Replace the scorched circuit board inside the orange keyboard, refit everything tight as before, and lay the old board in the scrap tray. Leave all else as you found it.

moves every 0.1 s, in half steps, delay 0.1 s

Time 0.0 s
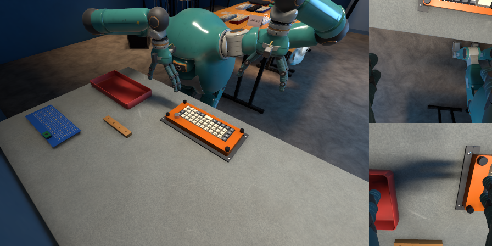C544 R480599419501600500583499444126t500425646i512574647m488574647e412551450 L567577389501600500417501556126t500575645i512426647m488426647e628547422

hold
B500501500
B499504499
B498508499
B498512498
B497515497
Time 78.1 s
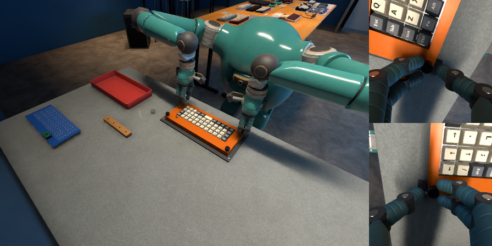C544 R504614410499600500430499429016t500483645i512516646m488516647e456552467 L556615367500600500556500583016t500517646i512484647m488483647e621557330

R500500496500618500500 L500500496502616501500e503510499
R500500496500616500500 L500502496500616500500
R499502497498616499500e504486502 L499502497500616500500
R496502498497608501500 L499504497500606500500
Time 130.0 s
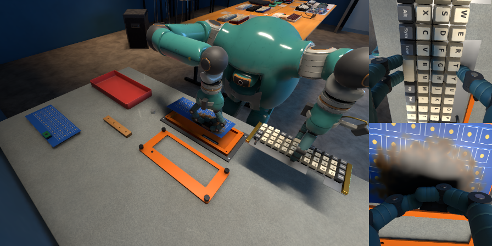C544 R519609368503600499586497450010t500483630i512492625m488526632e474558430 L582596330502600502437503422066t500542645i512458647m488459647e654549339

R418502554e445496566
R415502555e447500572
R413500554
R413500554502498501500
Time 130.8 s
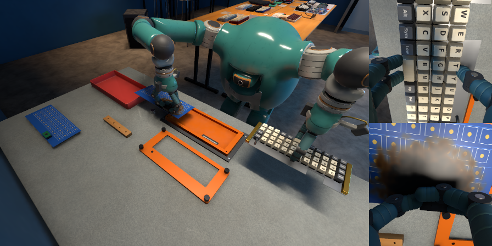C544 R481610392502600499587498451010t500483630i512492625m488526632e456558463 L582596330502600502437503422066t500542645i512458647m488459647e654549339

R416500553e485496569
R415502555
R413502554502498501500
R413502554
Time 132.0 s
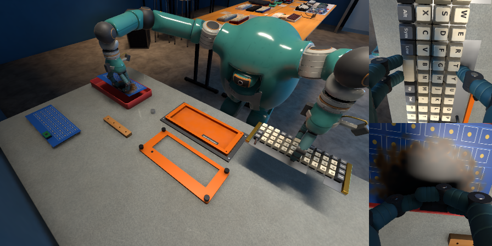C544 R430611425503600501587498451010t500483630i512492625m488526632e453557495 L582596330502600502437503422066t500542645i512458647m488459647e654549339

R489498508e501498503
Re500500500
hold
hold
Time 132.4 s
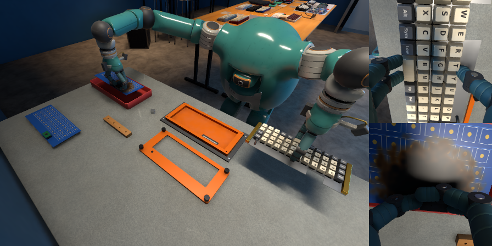C544 R428611426502600501587498451010t500483630i512492625m488526632e454558495 L582596330502600502437503422066t500542645i512458647m488459647e654549339

R500516500t500516489i500498498m500477490
R500532500t500514492i500500499m500479492
R502542501t500512493i500501501m500480493
R502544501t500511493i500502501m500481493
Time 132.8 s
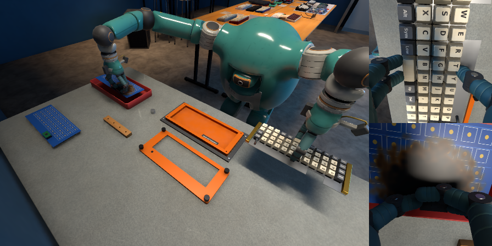C544 R428617426502600501587499451010t500482630i512493625m488526632e453560496 L582596330502600502437503422066t500542645i512458647m488459647e654549339

R500532500t500510494m500482493
R500518500t500509495i500502502
R500510500504498497500m500483494
R500510500507498495500t500508495i500502501
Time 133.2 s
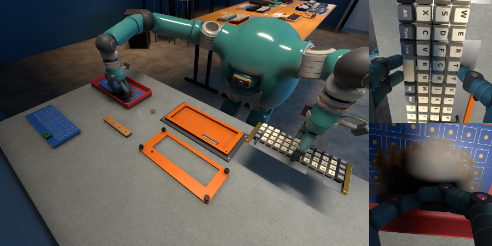C544 R428622426503600502588498452012t500482630i512495626m488526632e453561495 L582596330502600502437503422066t500542645i512458647m488459647e654549339

R498510499508500493500m500484494
R498510499507500495500
R500506500506500497500
Ri500501501
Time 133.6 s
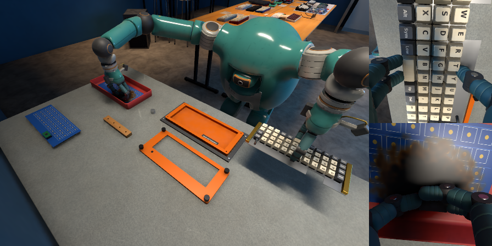C544 R428624426507600507588497452013t500481630i512496627m488525632e452563491 L582596330502600502437503422066t500542645i512458647m488459647e654549339

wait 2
R499502502t500505498m500492498
Rt500501500i500500499m500499500
R499500502t500498500i500501499m500501500
R499498502t500497499i500503499m500502500
R499496502t500496499i500504500m500503500
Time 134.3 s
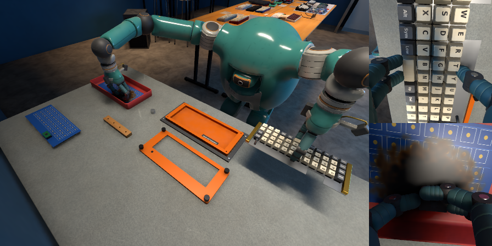C544 R428624426507599507588497452016t500479631i512497626m488526632e452563491 L582596330502600502437503422066t500542645i512458647m488459647e654549339

R500494500t500493499i500513502m500507500
R500492500t500488500i500529503m500514509
R502490501t500492500i500527503m500509506
R502482501t500496501i500521503m500503502
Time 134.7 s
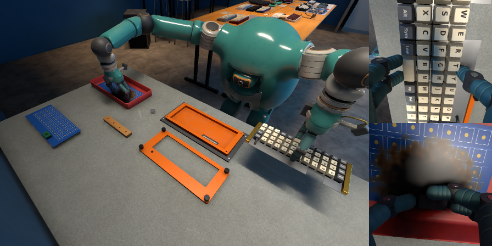C544 R428623426507599508588497452031t500473630i512509628m488533634e452563491 L582596330502600502437503422066t500542645i512458647m488459647e654549339

R500472500i500510501m500497496
R500462500t500501500m500495494
R500458500t500501499i500502500m500494494e504478497
R500466500e503484499
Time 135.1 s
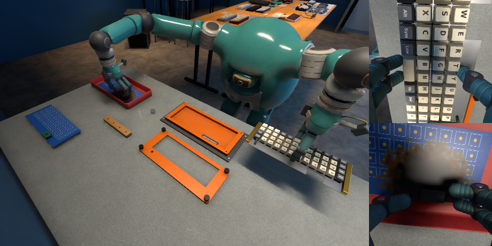C544 R428616426507599507588497452046t500469630i512529630m488534633e453559491 L582596330502600502437503422066t500542645i512458647m488459647e654549339

R500478500m500497498
Rm500499500
hold
hold
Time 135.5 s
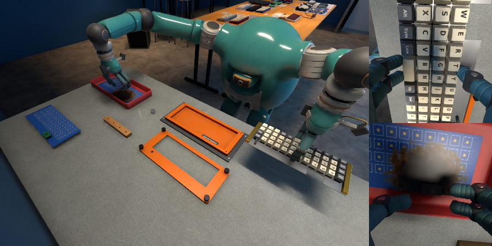C544 R428612426507599508588497452044t500469629i512530630m488530630e453559490 L582596330502600502437503422066t500542645i512458647m488459647e654549339

B501500501
B506496507
B515489518
B526481530
B535475539
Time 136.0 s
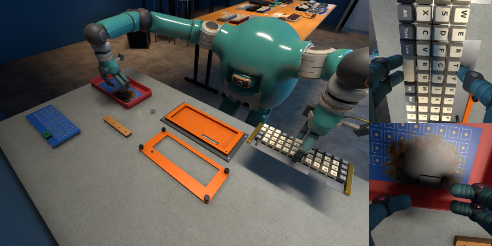C544 R425611418507599508589497455044t500469629i512530630m488530631e445559481 L583596329501600502440502420066t500542645i512458647m488459647e653549340

B541472546
B543471549
B542472548
B538474543
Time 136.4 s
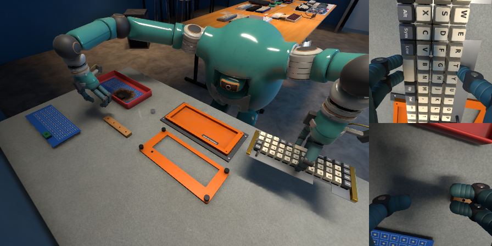C544 R412612388506599509595497468044t500469629i512530630m488530631e423559452 L581596322501600502452503412066t500542645i512458647m488459647e650549343

B531479535
B522485525
B511492513
hold
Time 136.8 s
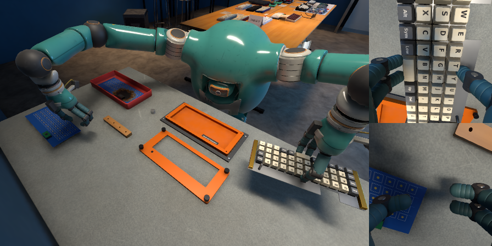C544 R406612367505599510597497477044t500469629i512530630m488530631e413559436 L580596317501600502460503408066t500542645i512458647m488459647e647549344

hold
hold
R498500499
hold
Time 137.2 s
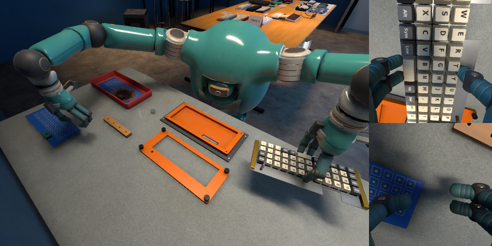C544 R407611367505599509597497478044t500469629i512530630m488530631e413559436 L581596317501600502461503408066t500542645i512458647m488459647e647549345

hold
hold
hold
R497500501
R483500498497506501500
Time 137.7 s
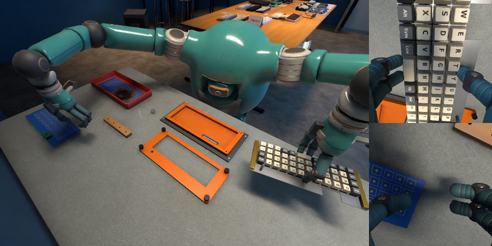C544 R406611367505599509597497478044t500469629i512530630m488530631e412559436 L581596317501600502461503408066t500542645i512458647m488459647e647549345

R464500495496512503500
R444500491494520503500
R428500487494524503500
R420500485492526503500
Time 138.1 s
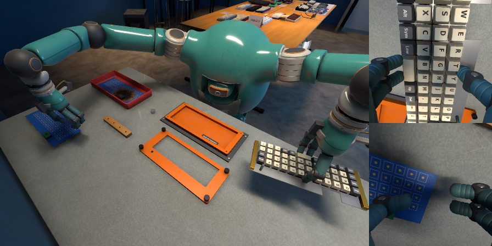C544 R397611365504600505594498467044t500469629i512530630m488530631e413560434 L581596317501600502461503408066t500542645i512458647m488459647e647549345

R421502486491526504500
R436510489494522503500
R456518493496516503500
R477522497496508503500
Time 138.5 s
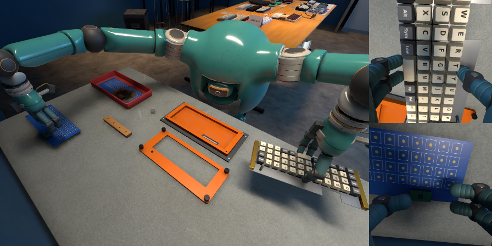C544 R381613362503600500587497451044t500469629i512530630m488530631e414562428 L581596317501600502461503408066t500542645i512458647m488459647e647549345

R494520499
R499512502
hold
hold
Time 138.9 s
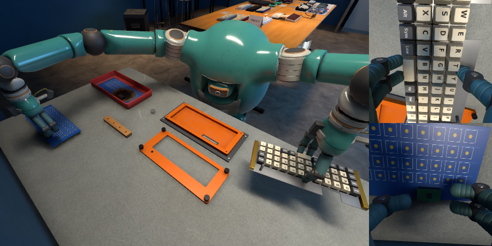C544 R379616362502600499586497449044t500469629i512530630m488530631e414563429 L581596317501600502461503408066t500542645i512458647m488459647e647549345

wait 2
R498520499
R496538498
R496534498
R497518501
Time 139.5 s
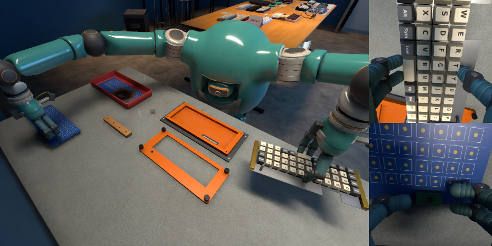C544 R379621362502600499586497449044t500469629i512530630m488530631e413565428 L581596317501600502461503408066t500542645i512458647m488459647e647549345

R499508502
hold
hold
Rt500505500i500496500m500496500
Ri500495500m500495500
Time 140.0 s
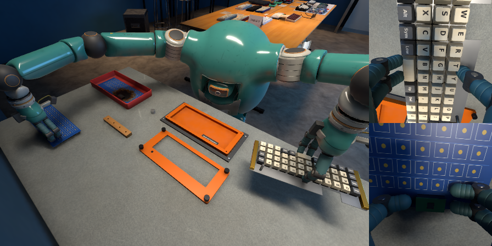C544 R379623362502600498586497449044t500469629i512530630m488530631e413566428 L581596317501600502461503408066t500542645i512458647m488459647e647549345

R500502500t500505500m500495500
Rt500503500i500495500m500495500
R500504500i500495500m500495500
Rt500502500i500495500m500495500
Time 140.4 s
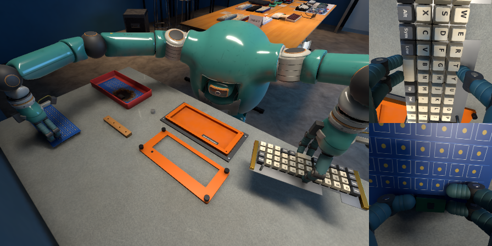C544 R379623362502600498586497449034t500474629i512525630m488525630e413566428 L581596317501600502461503408066t500542645i512458647m488459647e647549345

Rt500502500i500495500m500500501
Rt500498500i500495500m500501500
Ri500495500
Ri500495500
